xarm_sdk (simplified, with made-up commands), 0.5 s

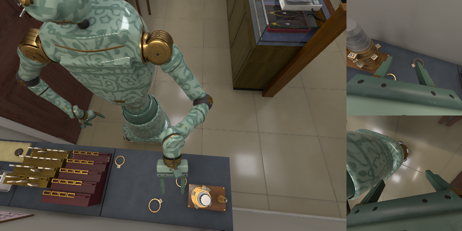R 127 -320 546, -10 23 -97, 48 -84 -25, 110. L 560 313 982, 76 4 -64, 5 -100 0, 62. Base. Camera 539 338 1650, -40 -6 -92, -6 100 -4
right.set_servo_cartesian([126.8, -320.1, 546.0, -165.5, -1.7, 29.2])
right.set_gripper_position(850)
left.set_servo_cartesian([560.4, 312.5, 981.6, 179.6, -49.8, 3.3])
left.set_gripper_position(481)
base.move(0.0, 0.0, 0.0)

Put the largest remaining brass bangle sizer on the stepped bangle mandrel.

right.set_servo_cartesian([126.7, -319.9, 545.9, -165.5, -1.7, 29.2])
left.set_servo_cartesian([620.7, 241.0, 916.1, 179.9, -49.8, -6.7])
base.move(-0.1, 0.1, 0.0)
